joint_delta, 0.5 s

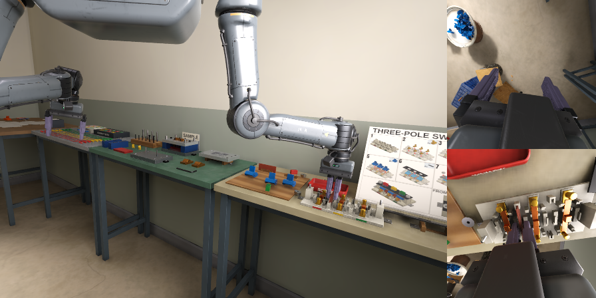R joints -1 3 79 86 -41 -88 -3, 157 -615 37, 0 1 -100, -57 -82 0, 12. L joints -23 15 3 129 14 -100 12, 314 358 177, 10 20 -97, 38 -91 -15, 94. Torso joints 609. Base. Camera -573 -210 334, 98 -4 -21, -3 -100 5

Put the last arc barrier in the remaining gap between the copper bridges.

R555478514573455417449506 B500500500
